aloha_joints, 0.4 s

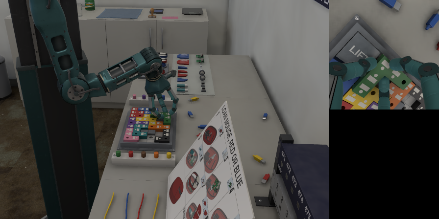R joints -93 2 108 29 -89 99, 32 376 48, 17 26 -95, 98 -13 14, 26, tips 0 -22 152, 16 9 150, -20 12 152. Torso joints 724. Base. Camera 1135 -19 687, -83 29 -47, 33 94 0
[-1.631, 0.041, 1.883, 0.502, -1.560, 1.725, 0.18, 0.000, -0.022, 0.152, 0.016, 0.009, 0.150, -0.020, 0.012, 0.152, 0.724, 0.000, 0.000, 0.000]

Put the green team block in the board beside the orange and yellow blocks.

[-1.624, 0.037, 1.877, 0.516, -1.558, 1.710, 0.07, 0.000, -0.019, 0.151, 0.017, 0.009, 0.150, -0.016, 0.008, 0.150, 0.725, 0.000, 0.000, 0.001]
